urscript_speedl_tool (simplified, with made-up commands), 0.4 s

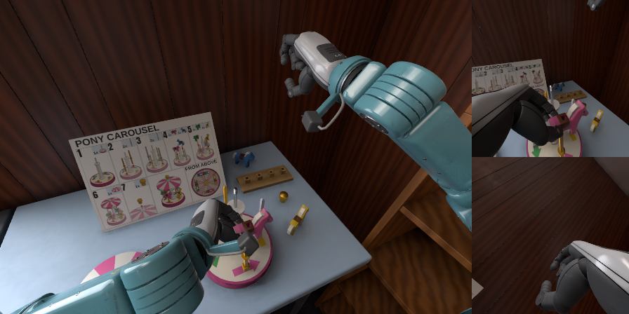R 98 163 438, -29 62 73, -23 -78 58, 14, tips 17 26 106, 17 68 108, 6 44 74. L 5 395 233, 57 79 24, 39 0 -92, 15, tips 16 -28 124, 22 -58 126, 4 -59 125. Base. Head -22 41. Camera 638, 0 66 75, 100 0 0

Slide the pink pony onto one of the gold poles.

right: speedl(in_tool([0.000, 0.000, 0.000, 0.00, 0.00, 0.00]), a=5)
right: rq_move(218)
right: set_thumb([0.000, 0.000, 0.000])
right: set_index([0.000, 0.000, 0.000])
right: set_middle([0.000, 0.000, 0.000])
left: speedl(in_tool([-0.019, -0.007, 0.011, 0.02, 0.05, 0.00]), a=5)
left: rq_move(255)
left: set_thumb([0.000, 0.000, 0.000])
left: set_index([0.000, 0.000, 0.000])
left: set_middle([0.000, 0.000, 0.000])
set_base([0.000, 0.000, 0.000])
set_head([0.00, 0.00])
